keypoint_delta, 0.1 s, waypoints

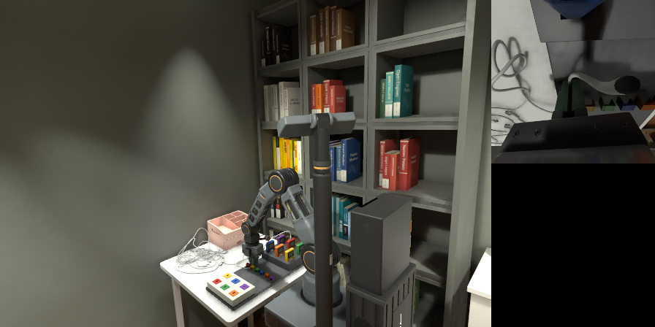R -5 731 1262, 2 100 2, 76 0 -65, 3. Base. Camera 762, -1 18 98, 100 6 0

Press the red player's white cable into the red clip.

R498500503497500503502500495 B500500500
